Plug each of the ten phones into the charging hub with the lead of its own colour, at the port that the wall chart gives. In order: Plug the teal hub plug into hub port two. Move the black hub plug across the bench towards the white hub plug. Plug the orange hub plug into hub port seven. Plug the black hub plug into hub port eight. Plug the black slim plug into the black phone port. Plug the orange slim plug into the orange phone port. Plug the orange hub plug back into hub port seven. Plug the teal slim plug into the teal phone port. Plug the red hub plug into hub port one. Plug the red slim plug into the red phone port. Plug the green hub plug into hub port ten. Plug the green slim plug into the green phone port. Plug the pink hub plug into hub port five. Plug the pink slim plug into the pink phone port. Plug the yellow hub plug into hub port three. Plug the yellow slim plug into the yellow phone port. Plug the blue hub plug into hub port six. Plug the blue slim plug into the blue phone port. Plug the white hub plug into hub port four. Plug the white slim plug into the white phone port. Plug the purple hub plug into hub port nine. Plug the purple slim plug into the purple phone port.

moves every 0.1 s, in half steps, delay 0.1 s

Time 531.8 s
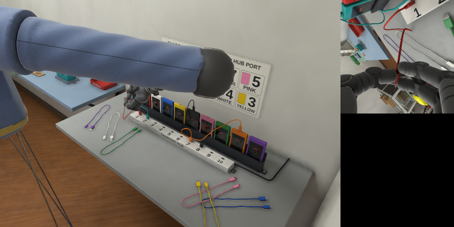C533 R449661528433557547495559420000t500488658i515510659m485511660e525563389

R497476530456550572500
R496478528453546572500
R496480528450544573500e479572477
R496480528448540574500e477568483
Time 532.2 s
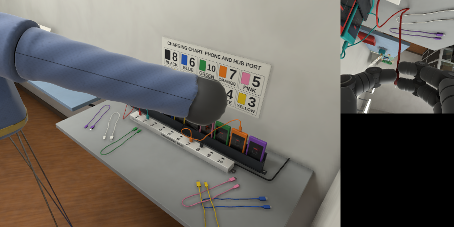C533 R449656534426539556445515418000t500488658i515510659m485511660e522578383

R500480530447536576500e475570486
R501482528444532576500e474570490
R502482526442528576500
R502480526440524576500
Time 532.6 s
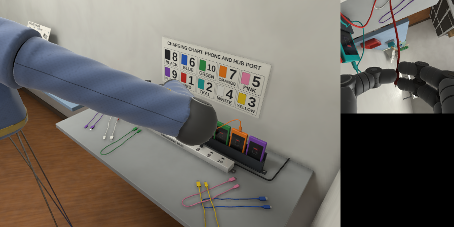C533 R450652540425522562437451440000t500488658i515510659m485511660e517592380

R502482526438522575500
R503482527435520576500
R503482527433516572500e474552506
R506484526430514573500e477544508
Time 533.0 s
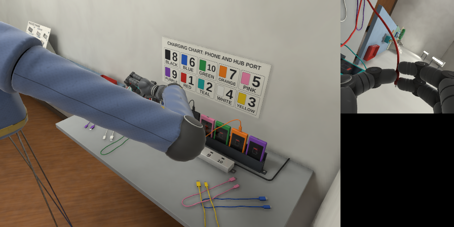C533 R451648546425511566471406482000t500488658i515510659m485511660e511605380

R505482528428514572500e478540511
R508484527427514570500e478538511
R511484526427514567500e479532513
R512486527424514568500e480530516
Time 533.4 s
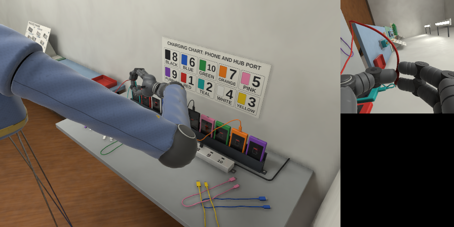C533 R454645552427508568521408534000t500488658i515510659m485511660e507613382

R512486527426514569500e480530519
R517490528427516567500
R522492530427516565500
R537502536436516558500
